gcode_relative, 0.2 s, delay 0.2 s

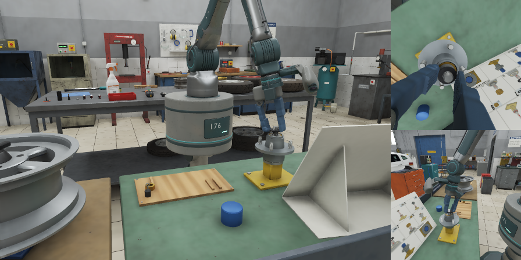R 541 -31 192, 23 12 -97, 87 43 26, 34. Base. Camera 1096 -707 418, -82 51 -27, 53 85 0

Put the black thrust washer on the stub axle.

G91 G1 X0.0 Y0.0 Z0.0 A0.0 B0.0 C0.0 S0.5
